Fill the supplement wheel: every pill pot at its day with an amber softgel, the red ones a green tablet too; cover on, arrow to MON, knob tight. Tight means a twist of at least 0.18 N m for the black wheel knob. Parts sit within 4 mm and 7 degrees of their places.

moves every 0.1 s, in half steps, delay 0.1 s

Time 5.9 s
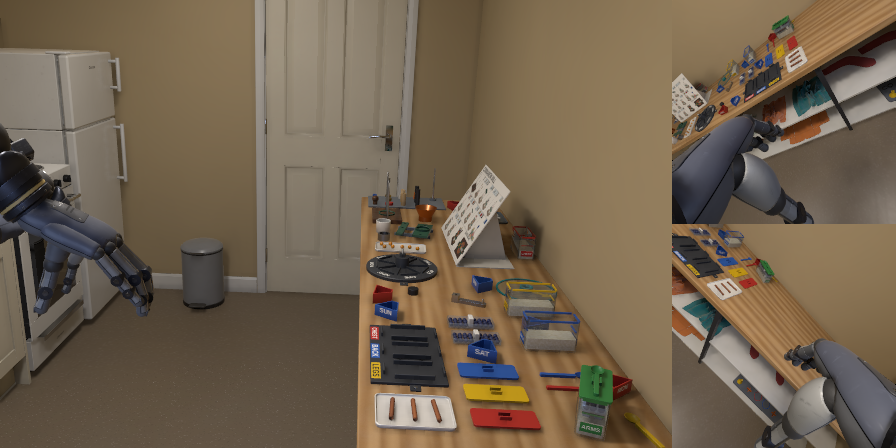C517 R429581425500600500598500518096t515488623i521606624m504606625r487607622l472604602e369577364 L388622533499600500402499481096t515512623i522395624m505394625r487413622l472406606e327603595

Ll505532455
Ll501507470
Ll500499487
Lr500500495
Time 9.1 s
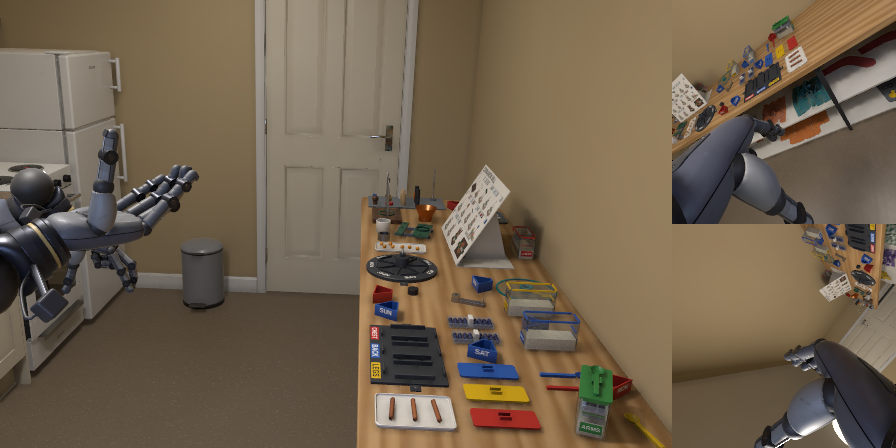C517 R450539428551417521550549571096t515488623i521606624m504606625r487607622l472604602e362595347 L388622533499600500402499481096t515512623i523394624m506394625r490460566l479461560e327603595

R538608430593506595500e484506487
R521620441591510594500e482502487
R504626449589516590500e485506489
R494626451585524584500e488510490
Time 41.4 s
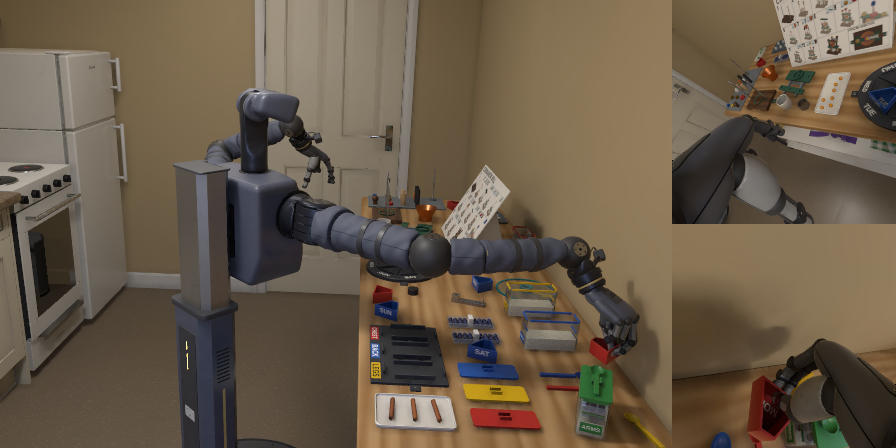C517 R653658555505600496575494434000t515539624i523553625m507552625r490542556l478541551e554613565 L488622763500600500428500431096t515512623i523394624m506394625r490460566l479461560e404604782

R426496564500432500500
R413502575500424500500
R408502579502420499500
R408502579502418499500
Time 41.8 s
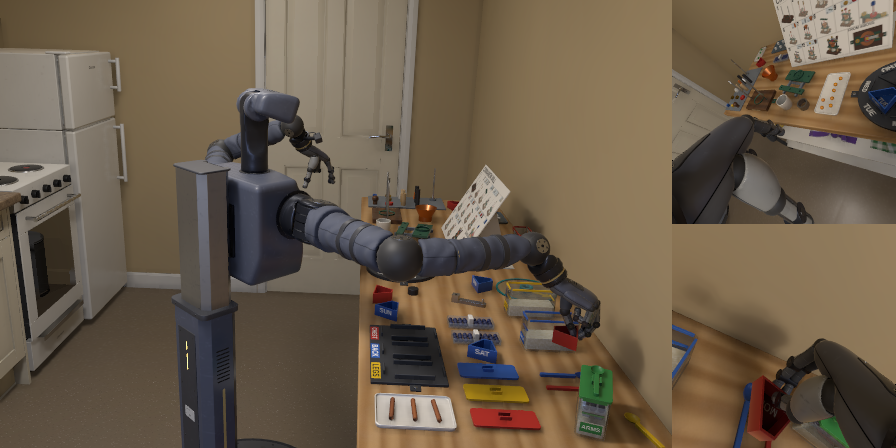C517 R636657570507600498598493480000t515539624i523553625m507552625r490542556l478542551e535609549 L489622763500600500428500431096t515512623i523394624m506394625r490460566l479461560e404604782

R411502581502418499500
R413502582503420501500
R416502585503420501500e465514486
R419500586504418500500e479528491
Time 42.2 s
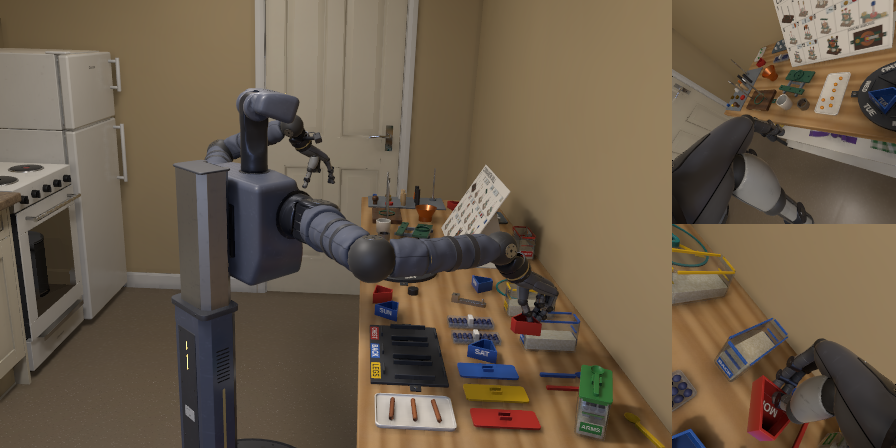C517 R617657587508600502592492538000t515539624i523553625m507552625r490542556l478542551e521607542 L489622763500600500428500431096t515512623i523394624m506394625r490460566l479461560e404604782

R422500589504418500500e493528498
R425502590504418500500e508524505
R426502594503418501500e524520508
R429500595503418501500e541518517
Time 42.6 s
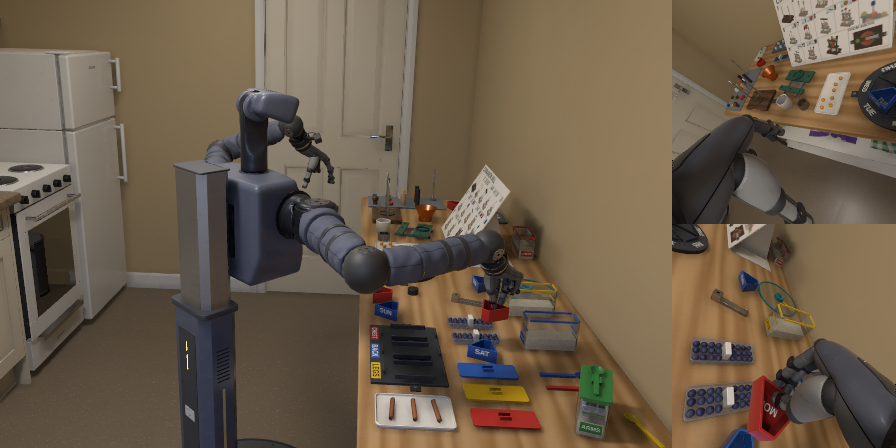C517 R600657606505600508554491584000t515539624i523553625m507552625r490542556l478542551e518613541 L488622763500600500428500431096t515512623i523394624m506394625r490460566l479461560e404604782

R431500596503418501500
R435500599503420501500
R435502601503420503500
R438500602503420503500
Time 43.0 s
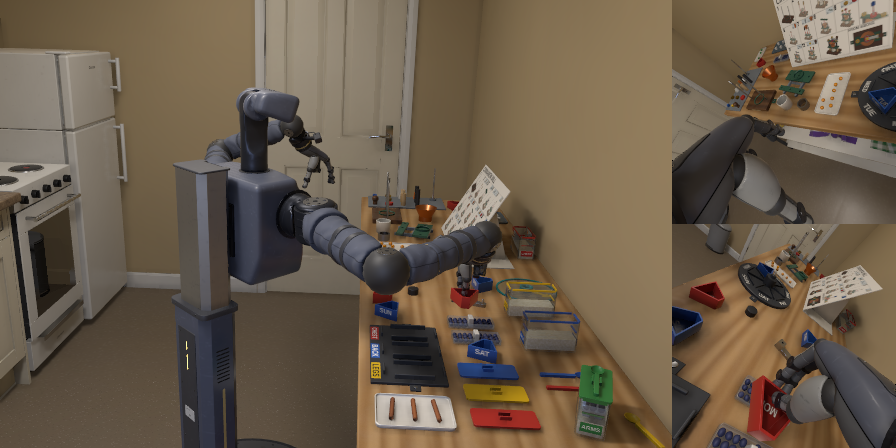C517 R585657627500599510497490599000t515539624i523553625m507552625r490542556l478542551e528615545 L488622763500600500428500431096t515512623i523394624m506394625r490460566l479461560e404604782

R442500603503420501500
R443502605503420501500
R446500606501420504500
R448500607501420504500
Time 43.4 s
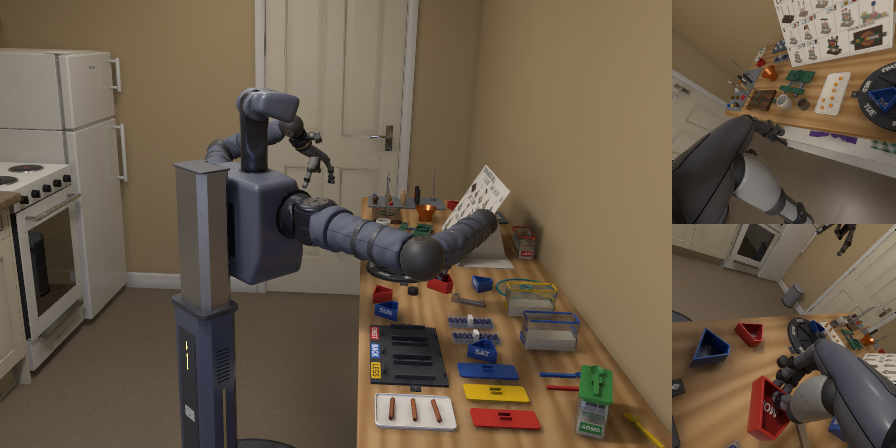C517 R572657650493599509440488579000t515539624i523553625m507552625r490542556l478542551e548613559 L489622763500600500428500431096t515512623i523394624m506394625r490460566l479461560e404604782

R451500608501422502500
R452500610501422502500e577490653
R455498613501422502500e563490667
R457498614501420502500e543494678
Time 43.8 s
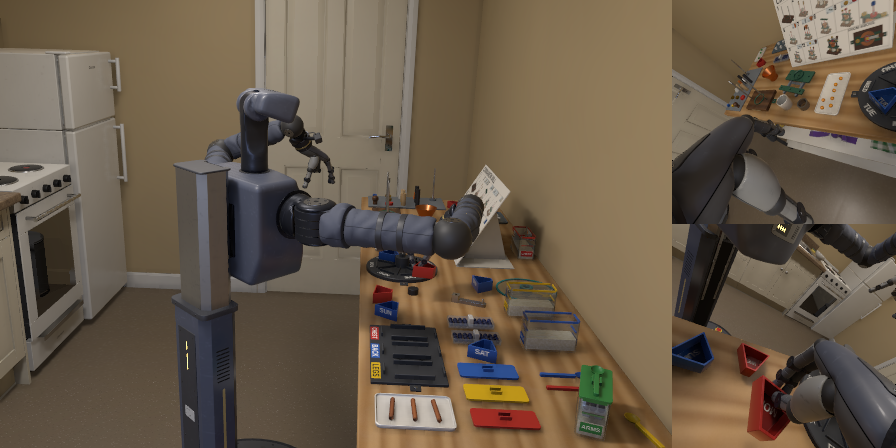C517 R561657673487599503406486532000t515539624i523553625m507552625r490542556l478542551e568611588 L489622763500600500428500431096t515512623i523394624m506394625r490460566l479461560e404604782

R457500614501420502500e522496688
R457502614501422502500e498488693
R457500614500422500500e473488690
R458502610500420500500t500513495i500495498r500501499e449494684
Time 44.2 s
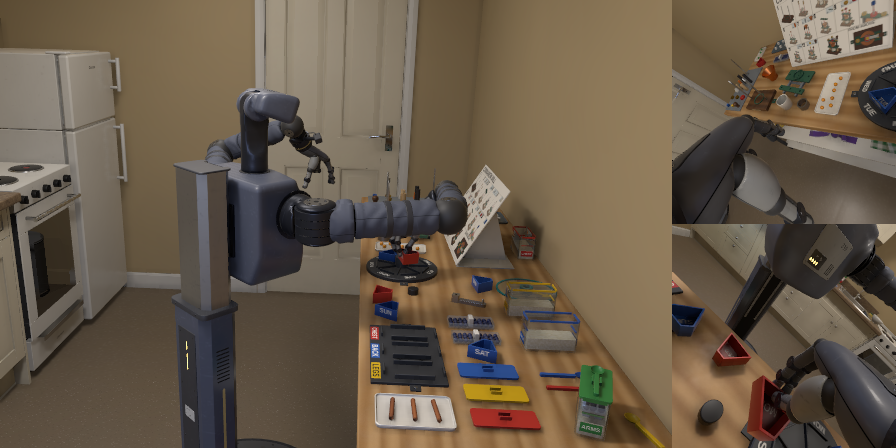C517 R553657698485599495405484474000t515539624i523553625m507552625r490542556l478542551e573609629 L489622763500600500428500431096t515512623i523394624m506394625r490460566l479461560e404604782

R462520591500422500500e436504665
R470534569500430500500e429482636
R484538538500448500500e444476589
R497532514500466500500e464484548
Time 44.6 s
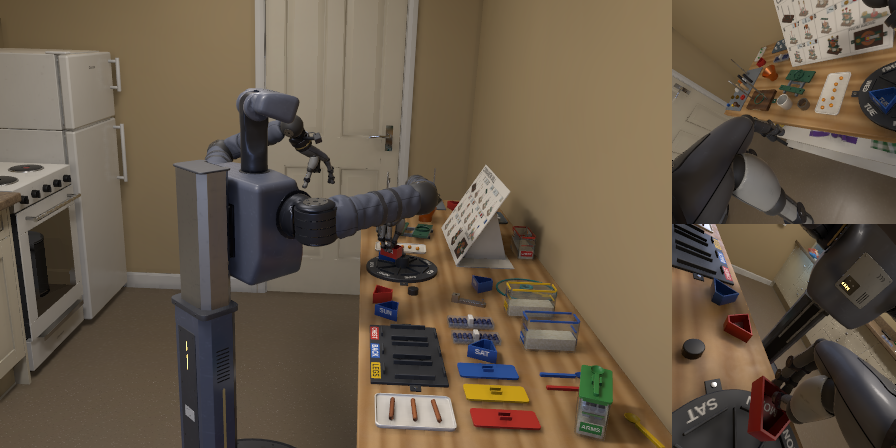C517 R545662715489599487432483428000t515539624i524553625m507552625r490543556l478542551e560607664 L488622764500600500428500431096t515512623i523394624m506394625r490460566l479461560e404604782

R501522502500482500500e484496519
Re496500506
hold
hold
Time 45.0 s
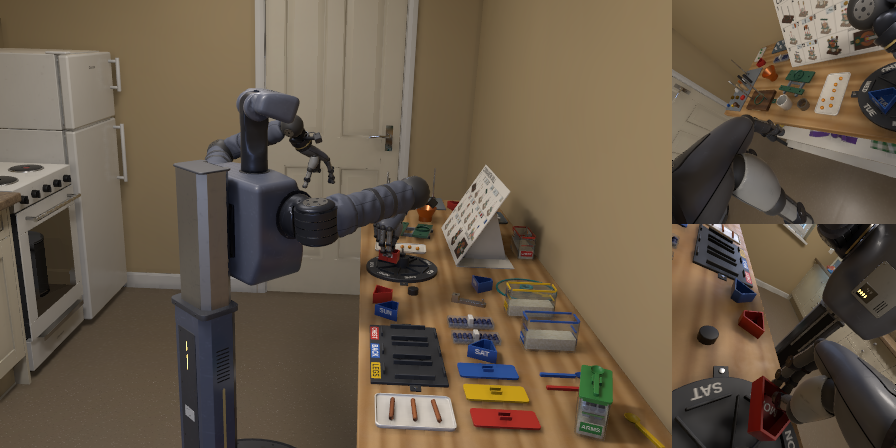C517 R546666716491599486441483421000t515539624i524553625m507552625r490543556l478542551e555606671 L489622763500600500428500431096t515512623i523394624m506394625r490460566l479461560e404604782

R497480503502506499500
R495460510502516499500e498472501
R487458528499536498500
R477468547499554498500
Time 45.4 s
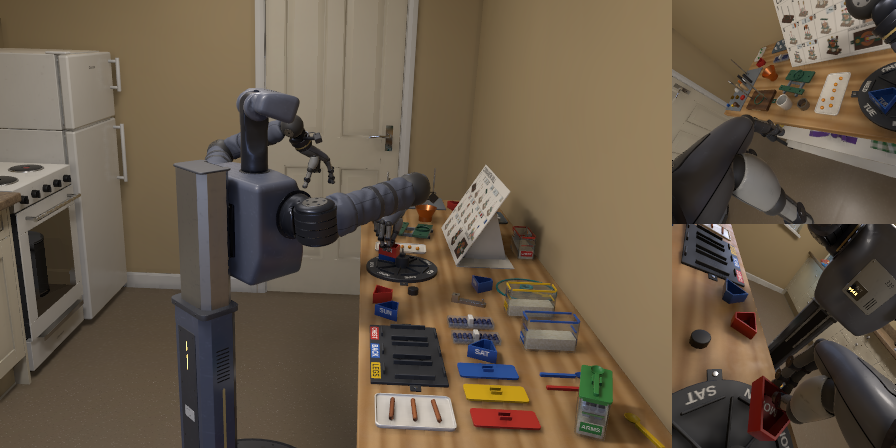C517 R545660718490599487434484426000t515539624i524553625m507552625r490543556l478542551e556603670 L489622763500600500428500431096t515512623i523394624m506394625r490460566l479461560e404604782

R476488556500566500500
R477508553502570499500
R483526541502568499500e527536470
R490534525500562500500e533538458
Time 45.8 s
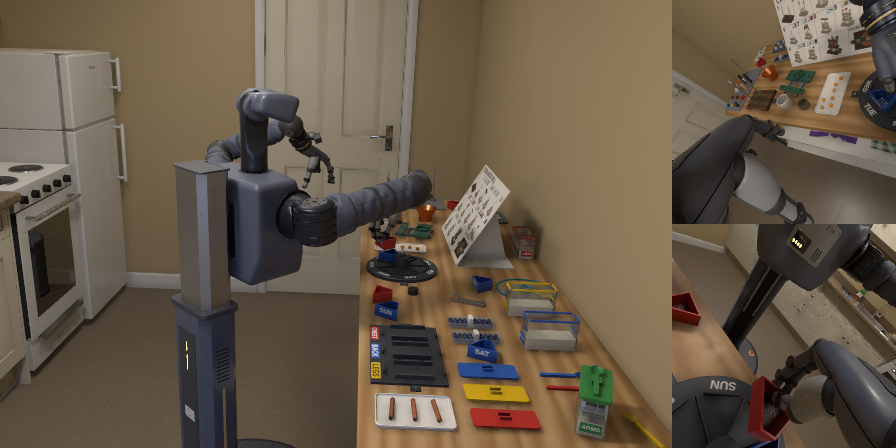C517 R539659730486599493407485466000t515539624i524553625m507552625r490543556l478542551e555604670 L488622764500600500428500431096t515512623i523394624m506394625r490460566l479461560e404604782

R495534510500548500500e532532454
R497526503502532499500e526530462
R498516501503516501500
hold
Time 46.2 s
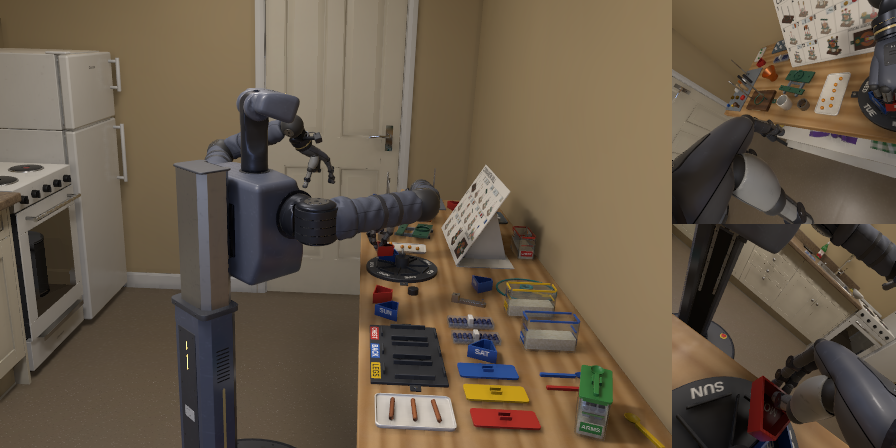C517 R538665732485599497401485496000t515539624i524553625m507552625r490543556l478542551e562612662 L489622763500600500428500431096t515512623i523394624m506394625r490460566l479461560e404604782

hold
hold
R499506498503502501500
R499514498504502500500
R501524497
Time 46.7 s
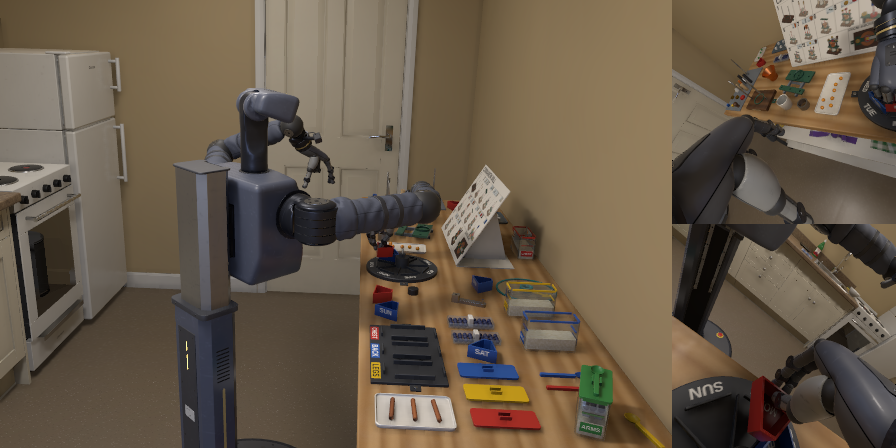C517 R538666732484599499401484497000t515539624i524553625m507552625r490543556l478542551e563613661 L488622763500600500428500431096t515512623i523394624m506394625r490460566l479461560e404604782

R502528499
R502524499
R503516501
R506508500
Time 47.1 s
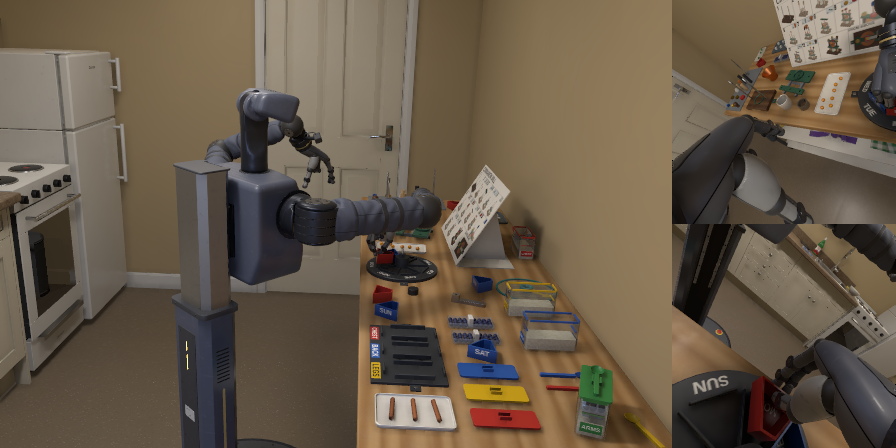C517 R538672732484599500401484497000t515539624i524553625m507552625r490543556l478542551e563616660 L489622763500600500428500431096t515512623i523394624m506394625r490460566l479461560e404604782

R510504498
R508504499
R502508499
R496510500500500489500
